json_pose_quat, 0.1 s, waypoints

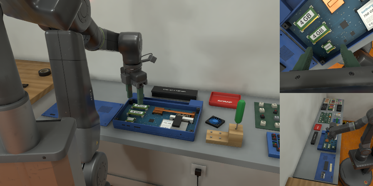R 418 -142 932, 0 1 -100, -80 -59 -1, 60. Base. Camera -486 -192 1438, 88 3 -47, 0 -100 -5
{"arm": {"position": [0.418, -0.142, 0.932], "rotation": [0.004, -0.893, 0.451, -0.001], "gripper": 0.060}, "base": [0.000, 0.000, 0.000]}

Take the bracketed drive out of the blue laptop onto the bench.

{"arm": {"position": [0.378, -0.232, 0.932], "rotation": [-0.001, -0.961, 0.277, -0.002]}}
